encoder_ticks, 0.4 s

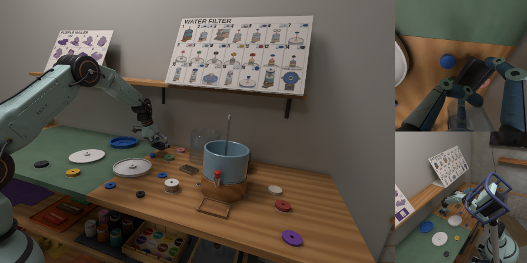R joints 4 37 75 -8 37 22, 655 -76 58, 33 -12 -94, 88 -33 35, 81, tips 0 28 101, 51 29 147, -50 30 146. Torso joints 165. Base. Camera -280 -638 484, 90 32 -29, 34 -94 5
2099,2469,2906,1960,2470,2298,81,0,28,101,51,29,147,-50,30,146,165,0,0,2048

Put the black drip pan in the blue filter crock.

2203,2353,3092,2093,2403,2061,65,0,28,101,34,27,147,-33,27,146,165,0,0,2048
